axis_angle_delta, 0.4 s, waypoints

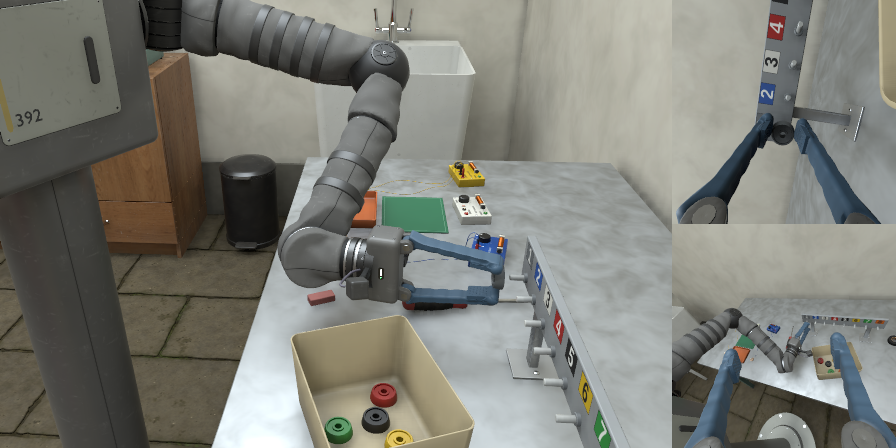R 348 -62 540, 48 72 -50, 80 -59 -9, 124. L 640 213 126, 96 29 0, 0 0 -100, 31. Camera 850 -454 558, -50 74 -46, 83 56 -1

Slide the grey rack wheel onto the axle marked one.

left position: 0.5 0.2 -0.1; rotation: -0.41 0.55 0.73 0.7; gripper: 0.0
